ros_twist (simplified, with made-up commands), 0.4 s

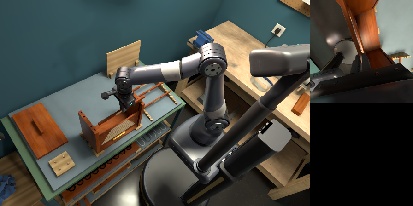R 378 317 302, 0 -3 -100, 100 1 0, 8. Base. Camera -63 687 1146, 36 -49 -79, -65 -74 17

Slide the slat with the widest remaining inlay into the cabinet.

twist: {linear: {x: -0.007, y: 0.042, z: -0.027}, angular: {x: -0.02, y: 0.00, z: 0.00}}
gripper: {position: 0.000}
cmd_vel: {linear: {x: 0.000, y: 0.000}, angular: {z: 0.000}}
